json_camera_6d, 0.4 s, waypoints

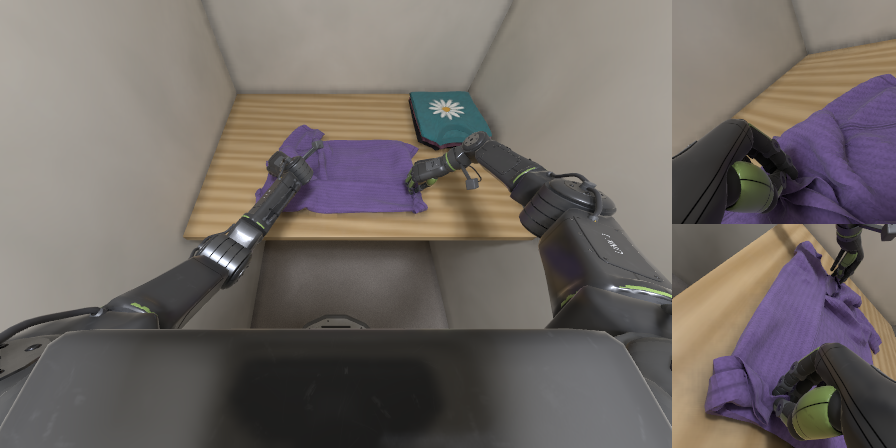R 277 -116 774, 0 42 91, -100 -7 4, 0, tips 16 48 121, 21 61 126, 3 54 123, -12 53 122, -27 54 109. L -173 -195 810, 0 13 99, 76 64 -8, 0, tips 11 -56 117, 22 -54 125, 3 -62 127, -12 -53 121, -28 -55 109. Base. Head 0 60. Camera 646, 0 -50 -87
{"right": {"position": [0.277, -0.116, 0.774], "rotation": [-0.077, 0.906, -0.417, -0.997, -0.068, 0.036], "gripper": 0.000, "thumb": [0.016, 0.048, 0.121], "index": [0.021, 0.061, 0.126], "middle": [0.003, 0.054, 0.123], "ring": [-0.012, 0.053, 0.122], "little": [-0.027, 0.054, 0.109]}, "left": {"position": [-0.173, -0.195, 0.810], "rotation": [0.645, -0.757, 0.102, 0.764, 0.640, -0.082], "gripper": 0.000, "thumb": [0.011, -0.056, 0.117], "index": [0.022, -0.054, 0.125], "middle": [0.003, -0.062, 0.127], "ring": [-0.012, -0.053, 0.121], "little": [-0.028, -0.055, 0.109]}, "base": [0.000, 0.000, 0.000], "head": [-0.001, 1.046]}

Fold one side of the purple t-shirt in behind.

{"right": {"position": [0.277, -0.116, 0.775], "rotation": [-0.077, 0.906, -0.416, -0.997, -0.068, 0.037], "gripper": 0.020, "thumb": [0.014, 0.027, 0.125], "index": [0.021, 0.062, 0.125], "middle": [0.004, 0.064, 0.126], "ring": [-0.013, 0.063, 0.122], "little": [-0.028, 0.064, 0.109]}, "left": {"position": [-0.173, -0.195, 0.810], "rotation": [0.654, -0.749, 0.105, 0.756, 0.648, -0.088], "gripper": 0.023, "thumb": [0.018, -0.023, 0.125], "index": [0.021, -0.064, 0.125], "middle": [0.004, -0.062, 0.125], "ring": [-0.012, -0.063, 0.121], "little": [-0.028, -0.065, 0.109]}, "base": [0.000, 0.000, 0.000], "head": [-0.003, 1.045]}
